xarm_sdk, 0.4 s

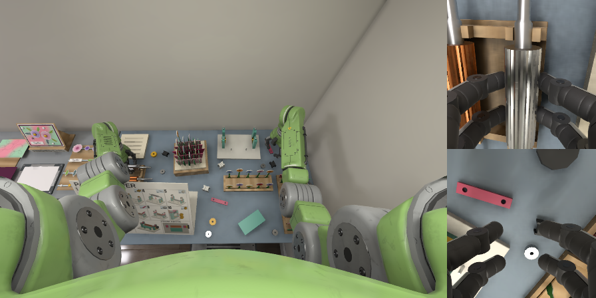R 518 -250 100, 0 0 -100, -83 -56 0, 32, tips 18 -24 147, 18 24 146, -18 24 146, -18 -24 146. L 451 472 28, -20 0 -98, 98 1 -20, 23, tips 18 19 146, 18 -19 146, -18 -19 146, -18 20 146. Base. Head 0 62. Camera 99 2 893, 47 0 -88, 0 -100 0
right.set_servo_cartesian([517.7, -249.8, 100.4, -180.0, 0.1, -56.2])
right.set_gripper_position(217)
right.move_thumb(18.3, -24.2, 146.8)
right.move_index(18.4, 24.0, 146.1)
right.move_middle(-18.4, 24.1, 146.3)
right.move_ring(-18.4, -24.3, 146.3)
left.set_servo_cartesian([450.8, 471.8, 28.4, -168.3, 0.1, 90.6])
left.set_gripper_position(155)
left.move_thumb(18.4, 19.5, 146.2)
left.move_index(18.4, -19.5, 146.1)
left.move_middle(-18.4, -19.5, 146.0)
left.move_ring(-18.4, 19.6, 146.2)
base.move(0.0, 0.0, 0.0)
head.move(0.0, 62.0)

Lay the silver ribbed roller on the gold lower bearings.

right.set_servo_cartesian([517.4, -250.2, 100.5, -180.0, 0.1, -56.2])
right.set_gripper_position(220)
right.move_thumb(18.3, -24.5, 146.3)
right.move_index(18.4, 24.0, 146.0)
right.move_middle(-18.4, 24.2, 146.4)
right.move_ring(-18.4, -24.2, 146.4)
left.set_servo_cartesian([451.1, 471.8, 30.9, -168.4, 0.1, 90.6])
left.set_gripper_position(54)
left.move_thumb(18.4, 0.8, 138.4)
left.move_index(18.4, 6.0, 135.5)
left.move_middle(-18.4, 5.8, 135.2)
left.move_ring(-18.4, -5.5, 135.0)
base.move(-0.1, -0.1, 0.0)
